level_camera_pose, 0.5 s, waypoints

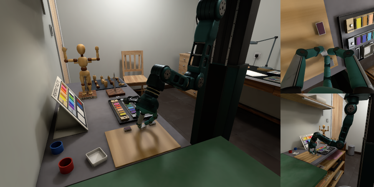R 5 377 594, -22 94 27, 39 -17 90, 18, tips 0 -21 152, 8 5 148, -19 11 153. Base. Camera 1215, 0 37 93, 100 1 0
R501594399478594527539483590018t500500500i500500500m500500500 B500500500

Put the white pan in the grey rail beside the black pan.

R496587413480594528545483588003t500509496i500500499m512493494
